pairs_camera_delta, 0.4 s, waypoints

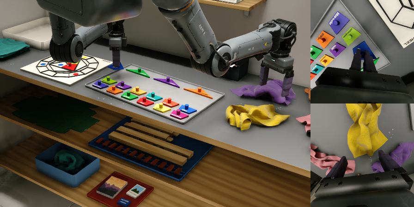R 423 -58 1521, -2 89 46, -54 -40 74, 94. L -166 -175 1830, -2 89 46, -1 -46 89, 13. Base. Camera 768, 2 -89 -46

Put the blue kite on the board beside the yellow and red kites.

R: position x=+0 y=+0 z=+0 | L: position x=-70 y=-15 z=+27 rotation rx=+0.4 ry=-23.0 rz=-11.9 grip=-13 | base forward=+0 left=+0 turn_left=+0.0
